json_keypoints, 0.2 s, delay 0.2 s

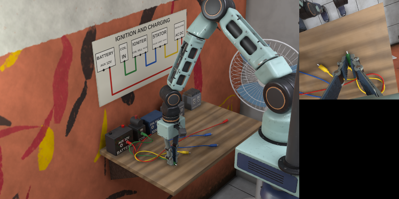R 423 97 22, -1 0 -100, 5 100 0, 10. Base. Camera -481 1093 986, 63 -62 -46, -72 -70 -5
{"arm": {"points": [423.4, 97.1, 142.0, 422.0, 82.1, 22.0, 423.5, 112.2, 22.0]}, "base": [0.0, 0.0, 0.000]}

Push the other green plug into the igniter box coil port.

{"arm": {"points": [423.4, 96.9, 158.9, 422.1, 86.9, 38.9, 423.3, 106.8, 38.9]}, "base": [0.1, 0.0, 0.000]}
